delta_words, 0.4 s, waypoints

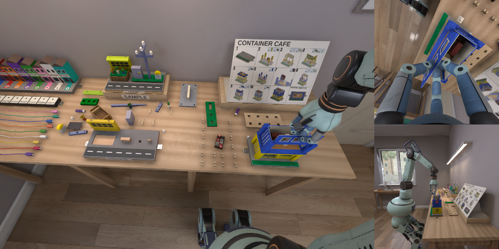R 378 468 256, 6 100 -5, 6 4 100, 1, tips 0 -11 147, 6 3 146, -6 3 146. Base. Camera 1448, 0 84 54, 100 0 0

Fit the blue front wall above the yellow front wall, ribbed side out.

R right 3 down 27 tipleft 2 open 8t501520489i485486488m514485488 B500500500
